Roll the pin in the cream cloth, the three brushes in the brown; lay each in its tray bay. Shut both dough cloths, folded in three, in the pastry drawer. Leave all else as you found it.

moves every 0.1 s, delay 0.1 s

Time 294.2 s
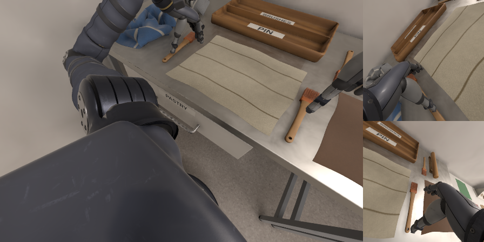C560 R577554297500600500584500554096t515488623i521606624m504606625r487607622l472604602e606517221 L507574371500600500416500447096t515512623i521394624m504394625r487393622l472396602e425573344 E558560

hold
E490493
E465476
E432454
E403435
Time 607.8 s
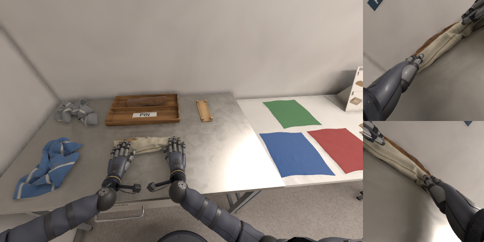C546 R492661339496586551492449585031t556604575i527646594m505653602r483645598l460623585e565635251 L436661334495586551508551414030t556396575i527357597m505345600r482355597l460378586e381604240 E494546

Ri499492509m499499501 Li500501502m500505506
Ri499492509m499500500 Lm500505506
Ri499491509m500501500 Lm500506506
Li500501501m500506506
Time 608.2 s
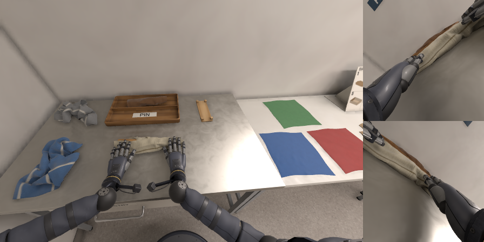C546 R492661339495586551492448585030t555604575i527645595m504653602r483645598l460623585e565635251 L436661334495586551508551414030t556396575i527357598m505345600r482355597l460378586e381604240 E494546

Ri499491509 Lm500506506
Ri498491510 Lm500506506
Rm500499500 Lm500506507
R501504501i498491510 L500501500i500500499m500507507
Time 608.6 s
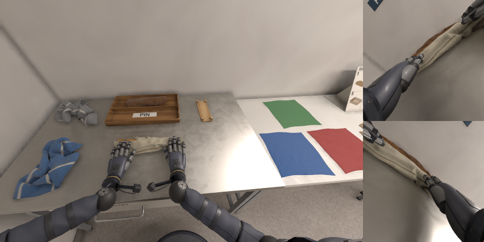C546 R492660339495586552492448585030t555604575i527644596m504654602r483645598l460623585e565635251 L436661334495586551508551414029t556396575i527358598m505346601r482355597l460378586e381604240 E494546

R501498500m500499499 L500494500i500499499
R502490500i499491508m500500499 L500486500m500506507
R501480501497500499500m500502496 L500478500498501500500i500499499m500503504
R501473502496499499500i499497503m500499500 L499471501497502500500m500498498
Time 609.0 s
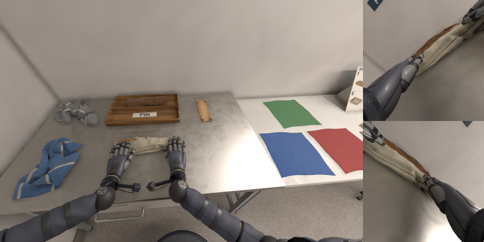C546 R492658339496586551492449586026t555604575i526639602m504651605r483645598l460623585e566635250 L436658333495587550508550414027t556396575i527357597m504352607r482355597l460378586e380603240 E494546

R502471504493497499500i500504496e501497516 L497471503493503500500m500495495
R505473507490495498500i501507493m500499500e503495524 L495474505489505500500m500495495
R508476511488494497500i501507493m500505494e507492533 L492476509488506500500m500497497
R510478514487494497500e511488540 L488478512487506501500
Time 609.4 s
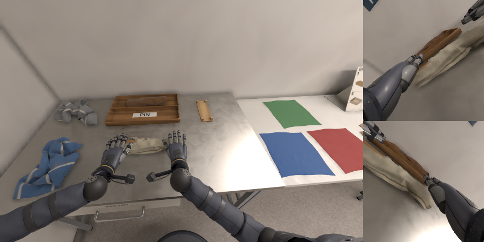C546 R493646340496591542487458590024t555604575i526639601m504647609r483645598l460623585e566634257 L435646335497591541503541409029t556396575i527357597m504348603r482355597l460378586e375594243 E494546

R514478517487494497500e510486539 L485479514487506501500
R517479520488494498500e508486534 L481480516487506500500m500500499
R519482523488495498500m500504495e507485532 L478482519488506500500
R521485526488495497500 L476485521488505500500
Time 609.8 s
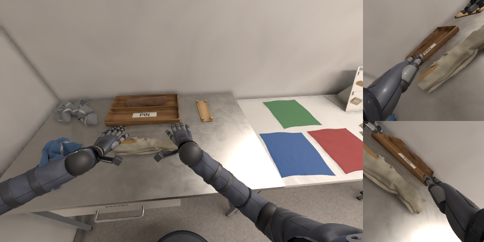C546 R499637347497597524477476594028t555604575i526643597m504650607r483645598l460623585e570628273 L429637340499597523494523403029t556396575i527357597m504347603r482355597l460378586e371582248 E494546

R524488529488494497500 L473488523487505500500
R526490529488494498500m500499500 L472491525488506500500
R522493525490496499500m500503496 L476494521490505500500
R516496519493497499500 L483497515493503500500
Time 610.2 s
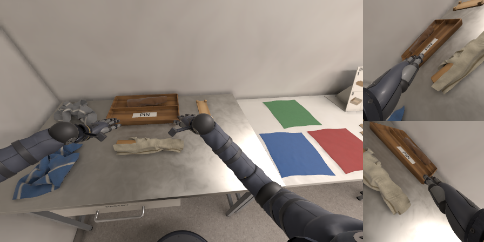C546 R510632358500600505468495595028t555604575i526643597m504650607r483645598l460623585e573620286 L417631350500600505486505401029t556396575i527357597m504347602r482355597l460378586e370575255 E494546

R509498509 L491498507
R503499502 L497499501499501500500
R500500499500500500500
hold
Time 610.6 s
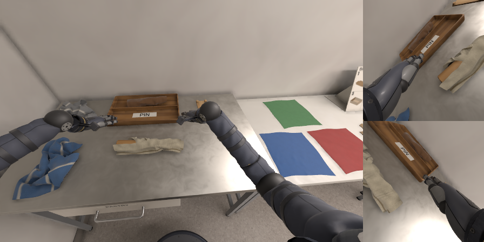C546 R514630363501600499465502594028t555604575i526643597m504650606r483645598l460623585e574617290 L412630353500600498482498402029t556396575i527357597m504347602r482355597l460378586e371574259 E494546

Rm500504495
Rt511492504i499495505m500503496
Rt523467520i498487513m500490508r501494506l501499502
Rt514438538i496473522m500475516r502482515l503497504
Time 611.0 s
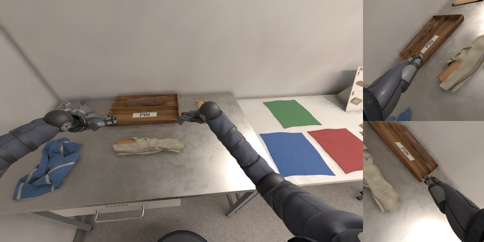C546 R514631363501600498465502594029t557602576i526642598m504651605r483645598l460623585e574617291 L412630353500600498482498402029t556396575i527357597m504347602r482355597l460378586e371574259 E494546

Rt480415545i496473520m500463517r503476518l507491510
Rt441414530i497481512m500467509r503477514l510485514
Rt449447513i498486506r503482508l508488510
Rt471471499r502486505
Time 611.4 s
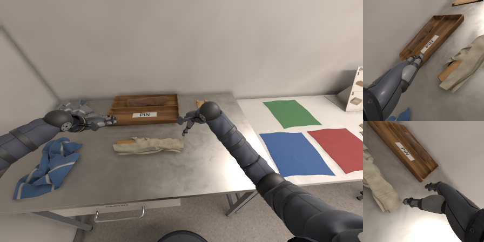C546 R514631363501600499465502594081t550517624i522613621m504613625r486621616l467614595e574617291 L412630353500600498482498402029t556396575i527357597m504347602r482355597l460378586e371574259 E494546

Rt490489497l502496503 L500500500
Rt493494498
Rl501497502
Rl500499501 Lt509506503i499504505m500501502
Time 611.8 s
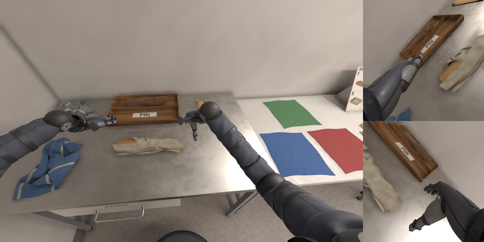C546 R514631363501600499465502594096t518489623i521606624m504607625r488607621l471606601e574617291 L412630353500600498482498402029t556396575i527357597m504347602r482355597l460378586e371574259 E494546

Lt522530518i497512512m500511510r501505505l501500501
Lt516559536i495526521m500528519r503514513l503503504
Lt484583545i496527520m500540520r504523517l507510511
Lt446586532i497524514m499530511r504528517l508512512
